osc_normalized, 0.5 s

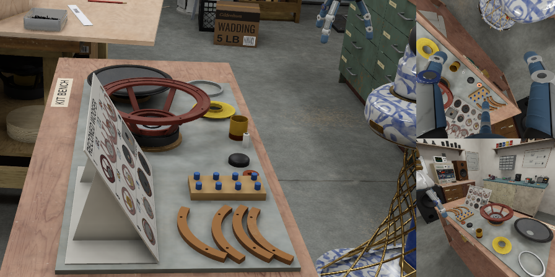R 394 8 336, 0 0 -100, 0 100 0, 142, tips 0 -82 147, 71 41 147, -71 41 147. Base. Camera 1452 1327 796, -42 -80 -43, -90 44 7

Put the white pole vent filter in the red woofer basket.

[0.000, 0.000, 0.000, 0.000, 0.000, 0.000, -1.00, 0.000, 0.000, 0.000, 0.000, 0.000, 0.000, 0.000, 0.000, 0.000, 0.379, 0.100, -0.117]
